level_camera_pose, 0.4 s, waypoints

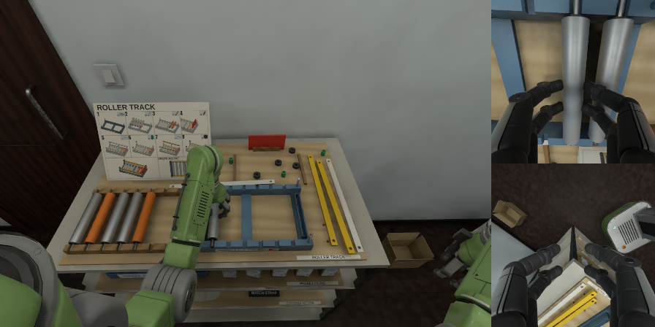R 511 624 216, 0 100 0, -72 0 -70, 34, tips 18 -25 147, 18 24 146, -18 24 146, -18 -24 146. L -107 710 438, 0 100 1, -100 0 -3, 24, tips 18 20 145, 18 -20 146, -18 -20 146, -18 19 146. Base. Head 14 47. Camera 1647, 0 73 68, 100 0 0
R628656304500600500428500430034t500500500i500500500m500500500r500500500 L473678360500600501400500497024t500500500i500500500m500500500r500500500 B500500500 E500500

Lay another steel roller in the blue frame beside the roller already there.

R628656304500600500428500431034 L473678360500600502400500497009t500469484i500545471m500544473r500456472
